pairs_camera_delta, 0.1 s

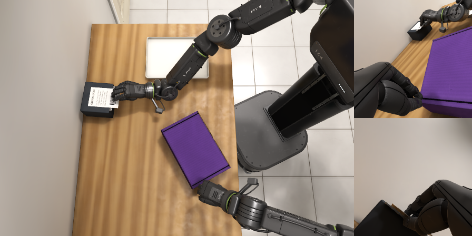R -231 -73 1033, -88 23 42, -46 -17 -87, 0, tips 13 34 104, 18 45 106, 3 45 106, -11 43 102, -23 40 92. L 101 222 891, -5 15 99, 92 38 -1, 0, tips 12 -35 104, 18 -43 106, 4 -41 105, -10 -42 102, -23 -44 92. Base. Camera 1056, 0 -26 -96

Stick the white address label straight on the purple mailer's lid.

R: position x=-1 y=+0 z=+0 rotation rx=+0.0 ry=+0.3 rz=-0.1 grip=+1 thumb thumb_x=+1 thumb_y=+9 thumb_z=-3 index index_x=-1 index_y=-9 index_z=-3 middle middle_x=+0 middle_y=-5 middle_z=-2 ring ring_x=+0 ring_y=-2 ring_z=+0 little little_x=+0 little_y=+0 little_z=+0 | L: position x=+0 y=+0 z=+0 grip=+1 thumb thumb_x=+1 thumb_y=-3 thumb_z=-1 index index_x=+0 index_y=+3 index_z=-1 middle middle_x=+0 middle_y=+1 middle_z=+0 ring ring_x=+0 ring_y=+0 ring_z=+0 little little_x=+0 little_y=+0 little_z=+0 | base forward=+0 left=+0 turn_left=+0.0
